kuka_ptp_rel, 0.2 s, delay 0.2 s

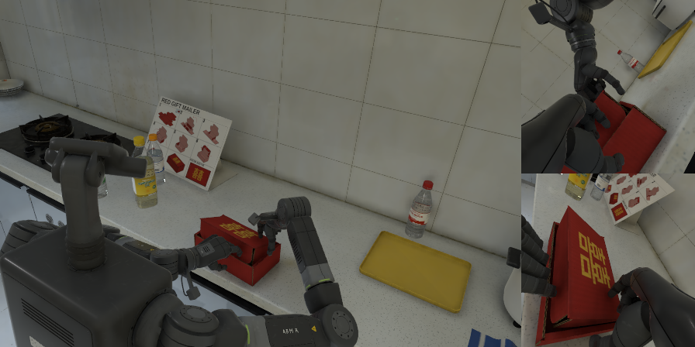R joints 68 35 -47 98 73 -78 -1, 535 -100 907, -3 7 -100, 62 78 3, 40, tips 15 9 124, 14 85 125, 6 44 74, -10 40 66, -22 39 59. L joints 56 22 -81 130 -17 -85 57, 439 -42 881, 64 -8 -76, -66 45 -60, 25, tips 15 -19 124, 15 -76 125, 7 -44 74, -10 -40 66, -21 -39 60. Torso joints 218. Base. Camera -292 -544 1702, 75 43 -51, 51 -86 4

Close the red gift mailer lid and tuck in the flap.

R: PTP_REL {A1 0.14, A2 -0.15, A3 -0.50, A4 0.38, A5 -0.21, A6 -0.95, A7 0.86}
R: GRIP(39.0)
L: PTP_REL {A1 -0.32, A2 0.30, A3 -0.14, A4 1.07, A5 -0.36, A6 -0.71, A7 -0.21}
L: GRIP(27.4)
